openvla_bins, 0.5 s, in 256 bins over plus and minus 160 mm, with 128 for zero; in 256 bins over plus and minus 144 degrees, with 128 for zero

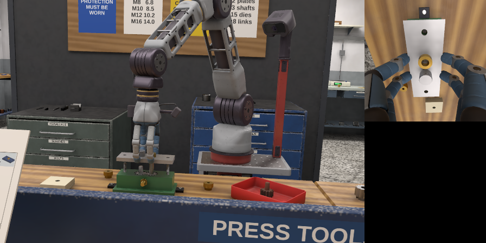R -98 91 1021, -4 99 16, -8 16 -98, 51, tips 19 -33 146, 18 34 146, -18 34 146, -18 -33 146. Camera 363, 3 -99 -17

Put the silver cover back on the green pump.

128 137 129 128 128 128 74 128 128 128 128 128 128 128 128 128 128 128 128
